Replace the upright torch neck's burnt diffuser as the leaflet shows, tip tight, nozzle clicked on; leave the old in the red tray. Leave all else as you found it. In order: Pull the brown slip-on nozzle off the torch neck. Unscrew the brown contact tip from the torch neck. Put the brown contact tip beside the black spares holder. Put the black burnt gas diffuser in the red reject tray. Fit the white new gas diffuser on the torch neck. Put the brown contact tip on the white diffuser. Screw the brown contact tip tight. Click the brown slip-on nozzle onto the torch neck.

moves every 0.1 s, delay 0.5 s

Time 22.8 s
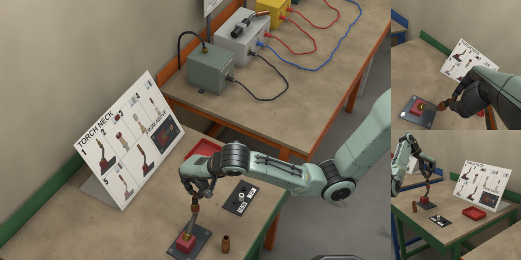C547 R495799468501600500414501551000t519543648i522568650m508553581r487549572e597785468

R501500499499461500500
R501500499499460500500r500501499
R501500500499460499500
R501500500499459499500
R501500500500457499500
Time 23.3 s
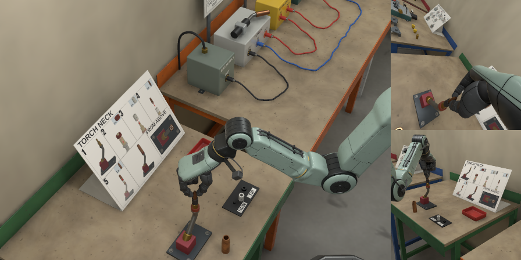C547 R495799468500600501402500480000t519543648i522568650m508554576r486551568e598785475

R501500500500458499500
R501500500500463499500
R501500500500472499500t501507498i501492498
R501500500500486499500t500501500i500499500
R502500500500503499500t500499500i500501500
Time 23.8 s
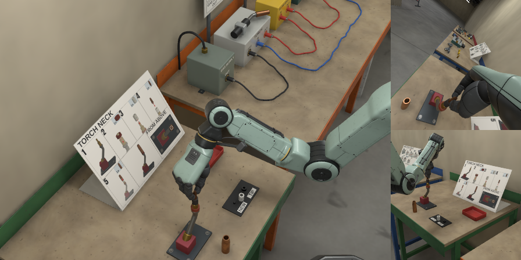C547 R495799468499600501445500416000t519543648i522568650m508554576r486552568e584778483

R501500500500520500500
R501500501500533500500t501499500i500501500
R501500501500540500500
R500500500500543501500t500497500i499503500
R500500500500543501500i500503499
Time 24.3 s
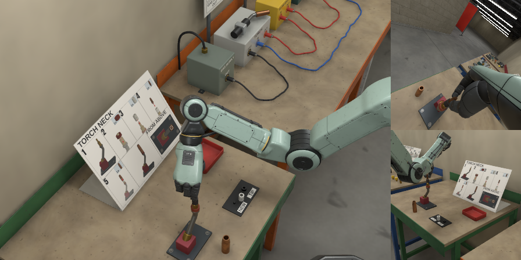C547 R495799467500600500481500402001t518542648i521570650m508554576r486552568e575772484

R500500501500541501500
R500499500500540501500i500502500m500499506r500498505
R500499500501539500500t500499500m500499505r500497508
R500500500501538500500t501498500m500499509r500497508
R500500500501538501500i500501500r500499506
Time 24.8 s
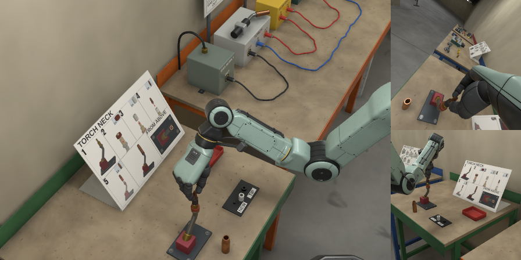C547 R495799468501600500420500440005t519539648i521573650m508554576r486552568e591782480

R500499500501539501500m500501505r500500504
R500500500501539500500i499500500m500500505r500500503
R500500500501539500500t500503500i500496500m500500504r500500502
R500499499501540500500
R500499499501540500500t500503501i501495500
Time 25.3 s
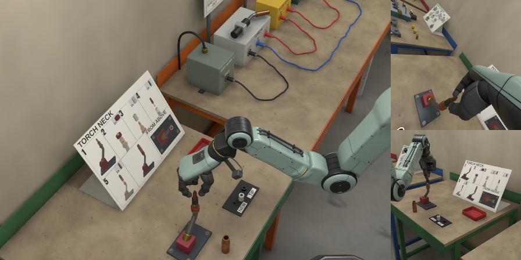C547 R495799468500600499400500510008t519537648i521575650m508552585r487548577e599786473

R499499499501538499500t500503500i501495500
R500500499501532499500t500504500i500495500
R500499500501518500500t500504500i500495500
R500499500t500500499i500498499
Rt501506498i501493497m500500498r500500498
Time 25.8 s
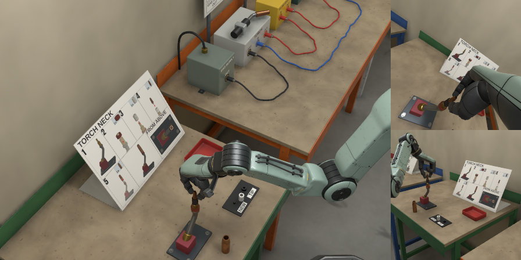C547 R496799468500600499434500575004t520539648i521572650m508552590r487548580e593783465

Rt501512496i502488495m500499496r500500496
R500499500500497500500t502515496i503485495
R500499500500485500500t501509497i502490497m500500496r500500496
R499499500500472500500t501505499i501494499m500500496r500500497
R499499500499464500500i500493498m500500496r500500497
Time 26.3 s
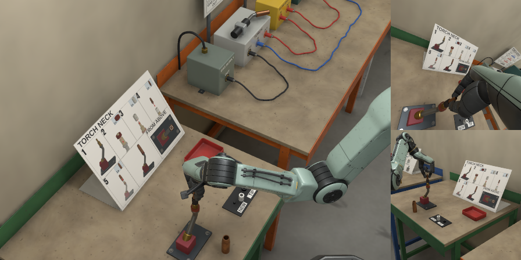C547 R495799468500600500459500591000t519541648i522569650m508552589r487548579e587779461

R500500500499460500500t501507498i501491497m500500496r500501497
R500500500500460500500t501510497i502489496m500500496r500501497
R500500499500461500500t501512496i502488495m500500496r500501497
R500500499499462501500t501513496i502486495r500501497
R501499499499462501500m500501498
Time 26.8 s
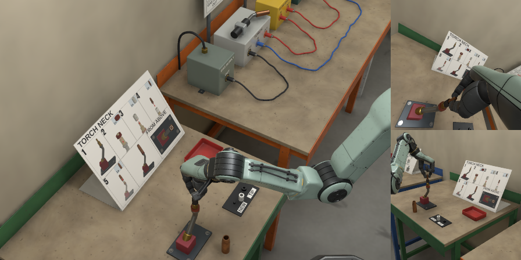C547 R495799468500600500429500570000t519542648i522569651m508552583r487548573e593783465

R501499499499462500500m500501498r500501498
R500500499499462500500i503484494m500502498r500502499
R500500499499461500500
R501500499500461500500
R501500499500460499500
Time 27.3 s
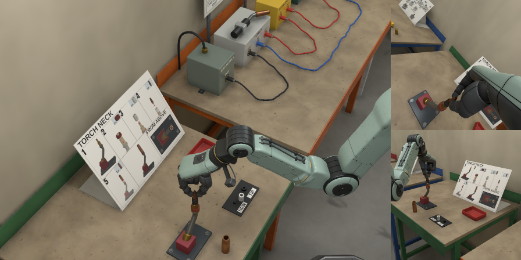C547 R495799468500600501400500503000t519543648i522569650m508552577r486550569e599786473

R501500499499458499500
R501500500499457499500
R501499500500460499500
R501499500500465499500t503511497i502488496
R502499500500478500500t501505499i501495499
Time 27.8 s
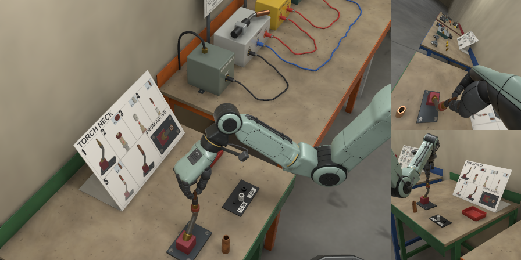C547 R495799468499600501425500434000t519543648i522568650m508554576r486552568e590781480

Rt499500500i500501500
R502499500500510499500t499500500
R501500500500525499500t500499500
R500500500500536500500i500500499
R500500501500543500500t501497500i500502500
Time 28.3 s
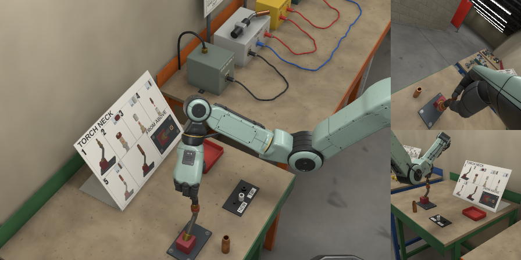C547 R495799467499600500482500402000t519542648i522569650m508554576r486552568e575772485

R500500501500544501500t501496500i499504500
R500500500501542501500i499504500
R500500500501540501500t500499500i499503500m500500502r500499502
R500500500500539501500t500499500m500499506r500498506
R500500500500539501500m500496507r500499506
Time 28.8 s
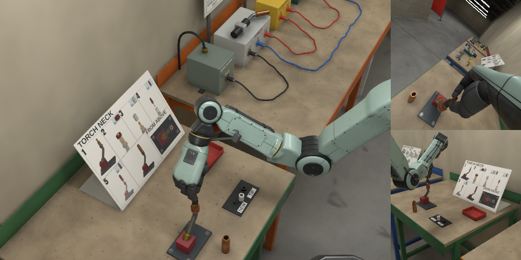C547 R495799468501600500438500422003t518541648i522571650m508554576r486552568e585779482

R500499500501539501500m500499505r500499507
R500499500501539500500t501499500r500499506
R500499500501539500500m500500503r500498505
R500500500501539500500t500502500i500498500m499500507
R500500500501540500500t500504500i500495500
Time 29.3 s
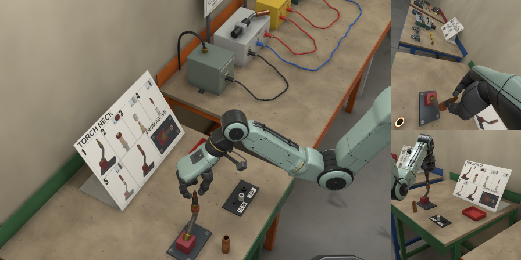C547 R495799468500600499401500486007t519537648i521575650m508552581r487550573e598785475

R500499500501541500500t500504500
R500499500501539500500t500504500i501494500
R500499500501536500500t500504500i501494500
R500499500501527499500t500504500i500499500
R500499499501512499500t500502499i500496498
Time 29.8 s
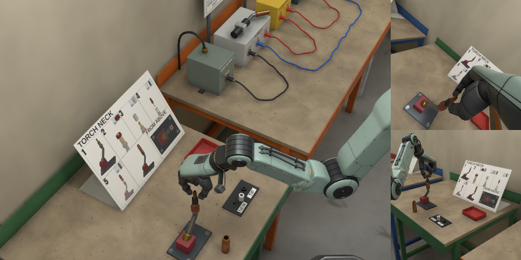C547 R495799468500600499418501557005t519538648i521573650m508552589r487548580e596784467

Rt502508497i502490496m501500497r500501497
Rt503513495i503484494m501500496r500500496
R500499500t503514496
Rt502513496i502485495m500500496r500500497
Rm500500496r500500497
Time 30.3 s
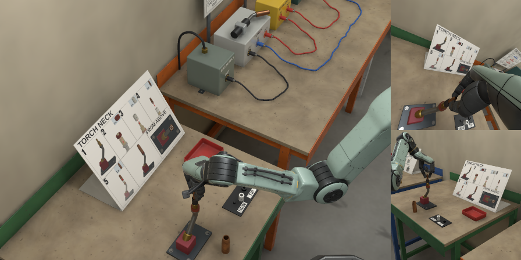C547 R495799468500600500459500591000t519542649i521570651m507552590r487548580e587779461

R499498500m500500496r500500497
Rm500500496r500501497
Rm500500496r500501497
hold
Rm500500497r500501497
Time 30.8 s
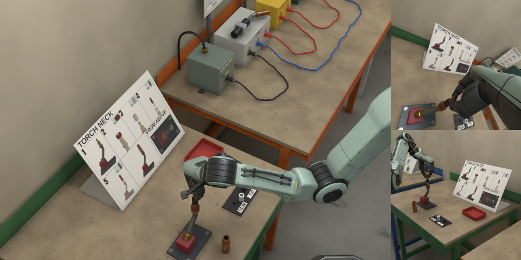C547 R496799468500600500459500591000t519543648i522568650m508552583r487549574e587779461

R500498499500498500500
R499498499500487500500m500501498r500501498
R499499500500473500500
R500498500500464501500
R500499500499461501500
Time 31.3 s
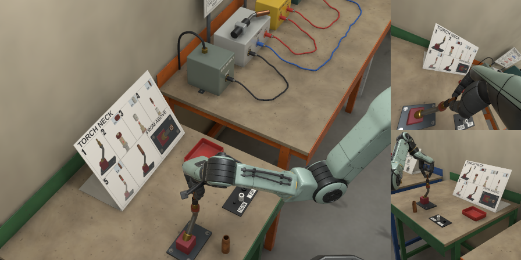C547 R495799468500600500459500591000t519543648i522568650m508553578r487550570e587779461

R499499500499460500500
R500499499500460500500
R500499499500461501500
R500499499499462501500t504514496r500501499
R500499499499463500500
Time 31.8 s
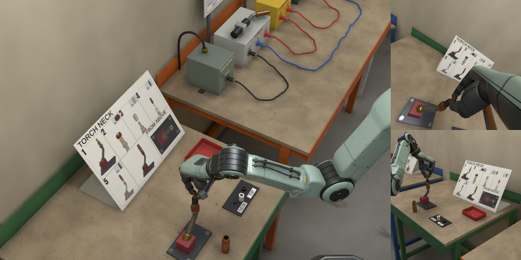C547 R495799468500600500420500560000t519543648i522568650m508554576r487551568e595784467

R500499499499463500500
R501499499499461500500
R501499499499461500500
R501499499500460499500
R501499498500458499500
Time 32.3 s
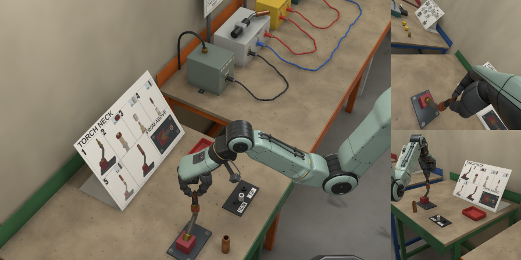C547 R495799468500600501401500489000t519543648i522568650m508554576r486551567e598785474

R501499498499457499500
R501499499499460499500
R502499499500465500500t503512496i502487495
R502498499500476500500t501505498i501494498
Rt499500500i500501500
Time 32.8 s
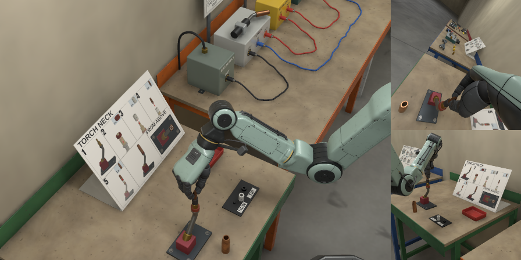C547 R494799468500600501436501423000t520543648i522568650m508554576r486552567e586780482

R502499500500509499500t500499500
R501499501500525500500i500501500
R501499501500535500500t501500500i500501500
R500500500500542500500t501499500i500502500
R500501500500544500500t500495500i499506499m500500502r500499502
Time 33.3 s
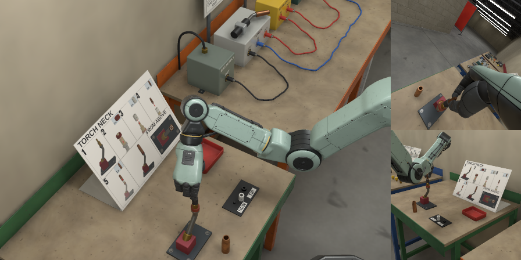C547 R494799467500600500484500401001t519541648i522569650m508554576r486552567e574772485

R500500500500542501500m500499506r500498506
R500500501501541501500t500497500i499504500m500499505r500497508
R501500501501540501500m499499508r500498508
R500500500501539501500r500499506
R500499500501538500500i500499500m500500506r500500504
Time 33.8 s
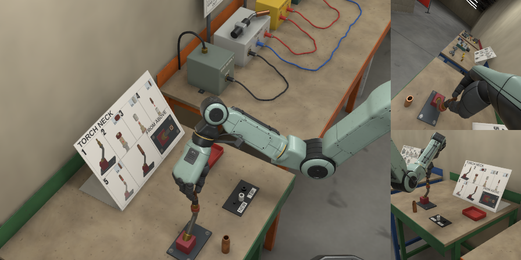C547 R495799467501600500427500431005t520539649i521572650m508554577r487551567e588781481

R500500500501539500500
R500500500501539501500r500500501
R500500500501539500500t500501500i500498500m500501501r500500501
R500499500501540500500t500505500i501495500
R500499500501541500500i501495500
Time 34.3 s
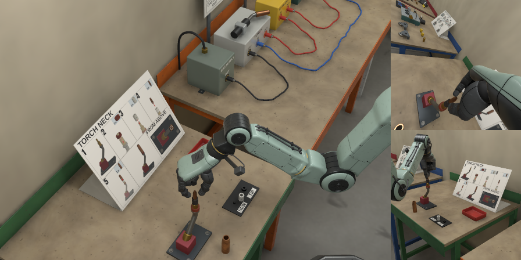C547 R495799468501600499400501499009t519536649i521577650m508552587r487548578e598785474

R500500500501539500500t500504500i501495500
R500499500501536500500t500504500i500495500
R500499500501528499500t500504500i500495500
R500499500501514499500t500502499i500497499
Rt501507498i501492497m500500498r500500498
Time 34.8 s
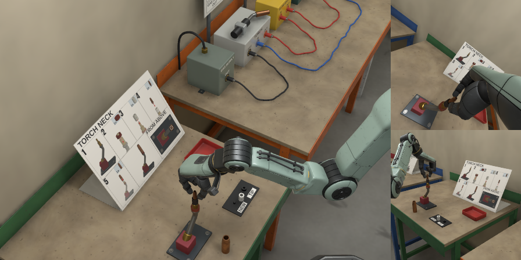C547 R495799468500600499427501568004t519540649i521572650m508553589r487548580e594783466

Rt502513496i502487495m500500496r500500496
Rt502515495i502485494
Rt502515495i503485495m500500496r500500496
Rm500500496r500500497
R501499500m500500496r500500497
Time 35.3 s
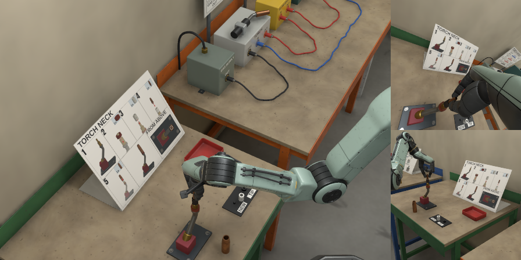C547 R495799468500600500460500591000t519542649i522569650m508553589r487548579e586779461

Rm500500496r500501497
hold
Rm500500497r500501497
Rm500500497r500501497
R500500500500499500500
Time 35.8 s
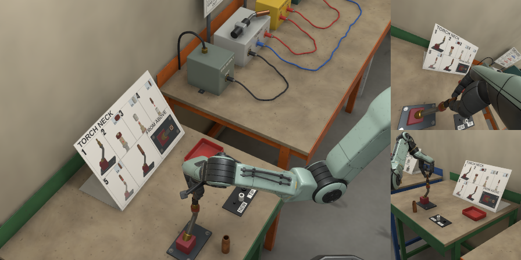C547 R495799468500600500459500591000t519543648i523568650m508553582r487548573e586779461

R500500500500487500500m500501498r500501498
R500500501500474500500
R500500501500465500500
R500500500499461500500
R500500500499460500500
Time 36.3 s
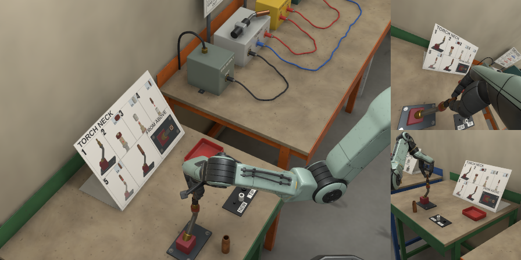C547 R495799468500600500459500591000t519543648i523568650m508553577r487550569e587779461

R500500500500460501500
R501500500499461501500t503514495r500501500
R501500500499462500500
R500500500499462500500
R500500500499462500500
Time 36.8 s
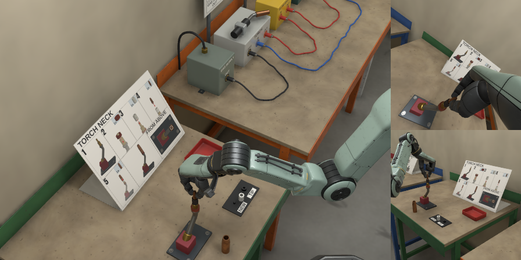C547 R495799468501600500412501548000t519543648i523568650m508554576r486551568e597785468

R501500500499461500500
R501500499499460500500
R501500499499460499500
R501500500500458499500
R501500500500456499500
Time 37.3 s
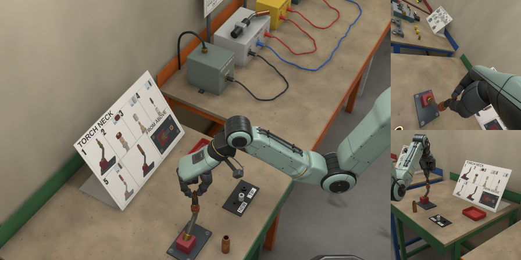C547 R495799468500600501403500477000t519543648i523568651m508554576r486552568e597785476

R501499500499459499500
R501499500499464499500t504513496
R501499500500475499500t502506499i501493498
Rt499500500i500501500
R502500500500507500500t499500500
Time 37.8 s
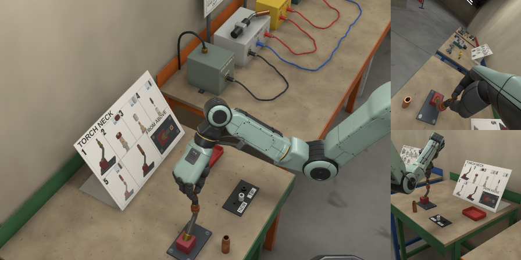C547 R495799468499600501448500414000t519543648i523568651m508554576r486552568e583778483

R501500500500522500500t500500499
R501500501500534500500t501499500i500501500
R500500501500542500500i500501500
R500500500500544500500t500495500i499505499m500500501r500499501
R500500500500542501500t500496500i498506499m500498505r500498506
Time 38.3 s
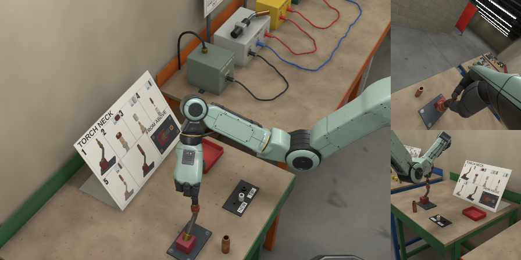C547 R495799467500600500478500402001t518542648i523570651m508554576r486552568e575772485

R500500500501540501500m500499504
R500499500501539500500i499501500m500499508r500499507
R500499500501539501500r500499506
R500500500501539501500m500501505r500499505
R501500500501539500500m500500503
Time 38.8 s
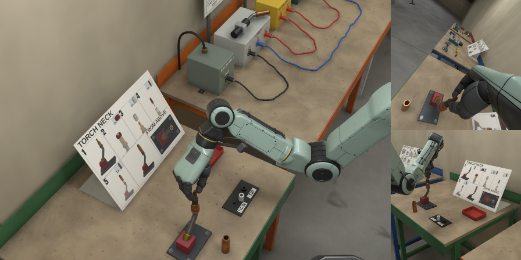C547 R495799468500600500418500443007t519538648i522575650m508553578r487550570e592782480

R500499500501538500500m499500503
R500500500501538500500i500499500m499500503r500500501
R500500500501539500500t501503500i501496500
R499500499501541500500m500500501
R500500499501540500500t500503500i500495500
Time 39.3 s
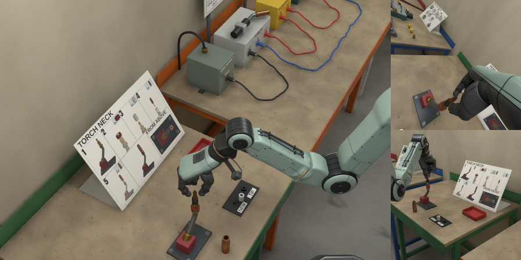C547 R495799468501600500401501514008t519537648i521576650m508553587r487549579e599786472

R500499499501537500500t500503500i500496500
R500499500501529499500i500495500
R500499500501515499500t500503500i501495500
R500499500t501500500i500498499
Rt501506498i501493497m500500498r500500498
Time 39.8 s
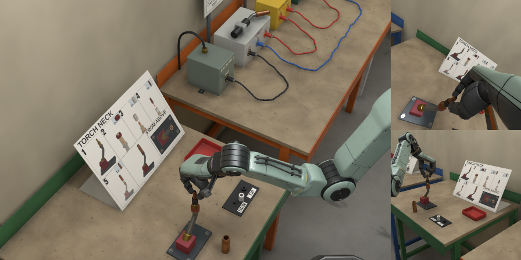C547 R496799468500600499437500578003t520540648i522572650m508553589r487549580e592782464

Rt501512496i502488495m500500496r500500496
Rt501514495i502486495
Rm500500496r500500496
Rm500500496r500500497
R499500499t502513496m500500496r500500497
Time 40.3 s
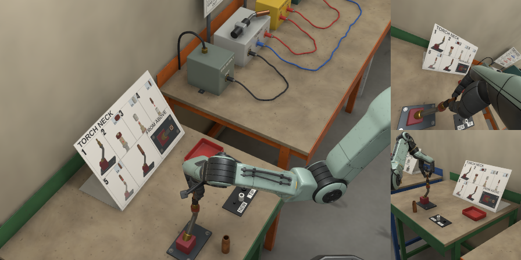C547 R496799468500600500460500591000t520541648i522569650m508553589r487549579e587779461

Rm500500496r500501497
hold
Rm500500496r500501497
R500499499500499500500
R500499499499489500500m500501497r500501497
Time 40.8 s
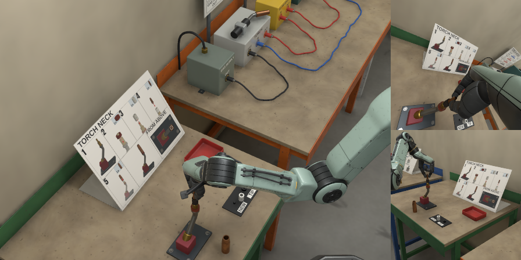C547 R496799468500600500459500591000t519543648i522568650m508553582r487549573e586779461

R499500500499475500500
R499500500500465500500
R500500499500461501500
R499500499499460501500
R499500499499461500500
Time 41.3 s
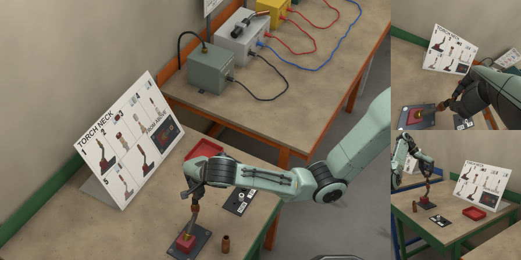C547 R495799468501600500453500588000t519543648i522568650m508553577r487550569e588780462

R500499499500461500500
R500500499500462501500
R500500499499462501500
R501499499499462500500
R500500499499462499500
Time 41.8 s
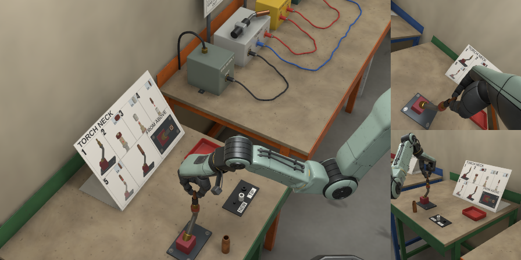C547 R495799468501600500407501536000t519543648i522568650m508554576r487551568e598785470

R500500499499461499500
R501499499499460500500
R501500499500459500500
R501500499500457499500
R501500499499459499500
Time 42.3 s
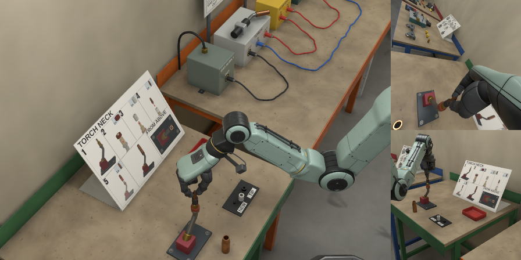C547 R495799468500600501407500464000t519543648i522568650m508554576r487551568e595784477

R501500499499463499500
R502499499500474500500t502506498i501493498
R502499499500488500500t500501500i500501500
R502499500500505499500t500499500
R501500500500522499500i500501500
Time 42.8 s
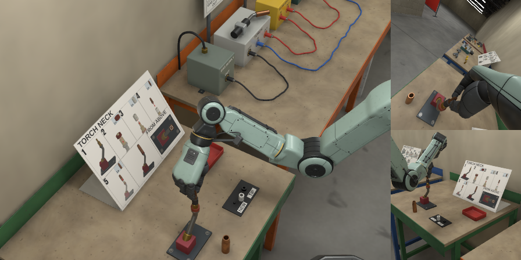C547 R494799468499600500460500408000t519543648i522568650m508554576r487551568e580776484

R500500500501534500500t501500500i500501500
R500500501501541501500t501499500i500501500
R500500501500544501500t500497500i499504500
R500500500500543501500
R500499500500541501500i499504500m500499502r500499502
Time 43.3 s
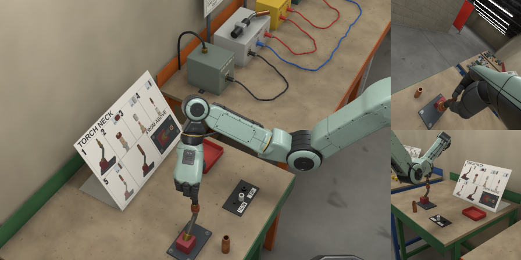C547 R495799467500600500470500405002t518541648i522570650m508554576r487551568e577774484

R500499501500540501500t501499500m500501504r500499506
R500499501501540501500m500499507r500498507
R500499500501539501500t501499501m500499504r500499507
R500500500501539501500m500497506r500499506
R500499500501539500500m500498505
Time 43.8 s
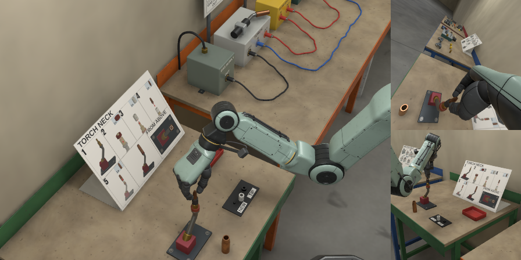C547 R495799467501600500411501454007t518538648i521574650m508554577r487550568e594783478

R500499500501539500500t500501500i500499500m500501506
R499499501501540501500t500505500i500495500r500500501
R500499500501541501500t500506500m500501502
R500499500501540500500t500505500i501494500
R500498500501537500500t500505500i501494500
